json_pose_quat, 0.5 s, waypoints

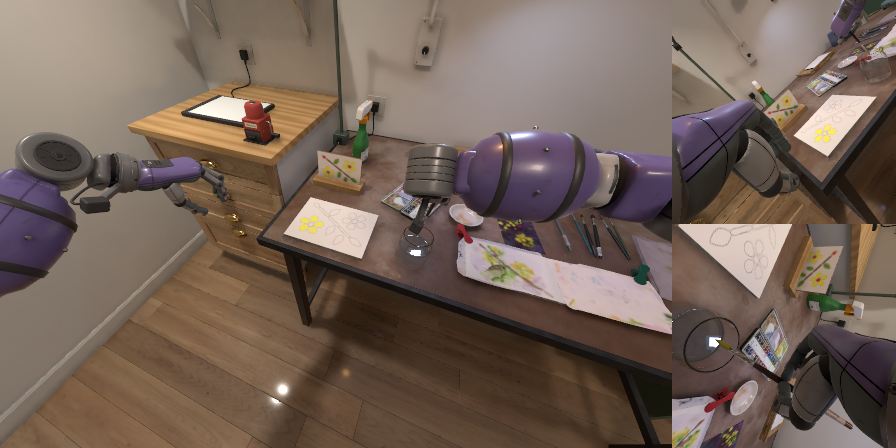R 504 -364 176, 0 -82 -58, 93 20 -29, 0, tips 18 37 106, 19 54 107, 6 45 63, -10 43 56. L 619 131 190, 13 -25 -96, -45 85 -28, 32, tips 15 -23 124, 21 -70 126, 4 -70 125, -13 -71 122. Base. Camera 175 -23 522, 66 -19 -72, -28 -96 0
{"right": {"position": [0.504, -0.364, 0.176], "rotation": [0.260, 0.504, 0.731, -0.381], "gripper": 0.000, "thumb": [0.018, 0.037, 0.106], "index": [0.019, 0.054, 0.107], "middle": [0.006, 0.045, 0.063], "ring": [-0.010, 0.043, 0.056]}, "left": {"position": [0.619, 0.131, 0.190], "rotation": [0.033, -0.240, 0.960, -0.139], "gripper": 0.032, "thumb": [0.015, -0.023, 0.124], "index": [0.021, -0.070, 0.126], "middle": [0.004, -0.070, 0.125], "ring": [-0.013, -0.071, 0.122]}, "base": [0.000, 0.000, 0.000]}

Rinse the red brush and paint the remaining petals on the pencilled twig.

{"right": {"position": [0.491, -0.359, 0.118], "rotation": [0.259, 0.504, 0.730, -0.381], "thumb": [0.019, 0.047, 0.102], "index": [0.022, 0.040, 0.096]}, "left": {"thumb": [0.015, -0.024, 0.124]}, "base": [0.000, 0.000, -0.001]}
